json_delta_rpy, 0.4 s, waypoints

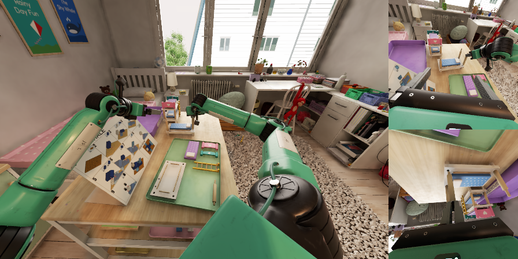R 664 -601 174, 59 -35 -73, 52 85 1, 7. L 656 -298 320, 33 -82 -47, -93 -37 0, 110. Base. Head -45 34. Camera 107 -55 582, 59 -59 -55, -71 -71 0

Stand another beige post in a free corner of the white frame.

{"right": {"position": {"x": 5.5, "y": -3.6, "z": -7.6}, "rotation": {"roll": -1.4, "pitch": -0.9, "yaw": 0.3}, "grip": 0.00}, "left": {"position": {"x": -0.1, "y": 0.0, "z": 0.1}}, "head": {"pan": 0.1, "tilt": 0.0}}
